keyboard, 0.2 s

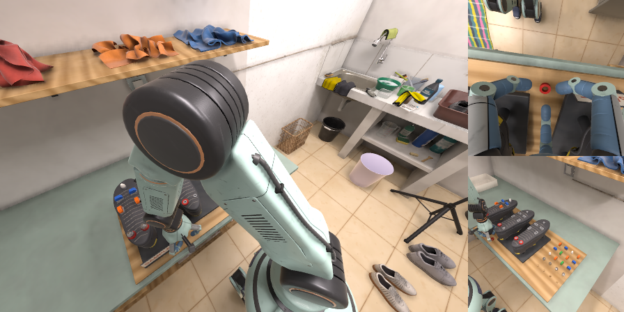R -195 666 171, 0 100 0, -96 0 -27, 46, tips 0 -33 137, 22 13 133, -31 18 138. Base. Camera 714, 0 75 67, 100 0 0

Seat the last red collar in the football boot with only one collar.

> a8 f7 w9 q1 x3 middle 5 -2 0
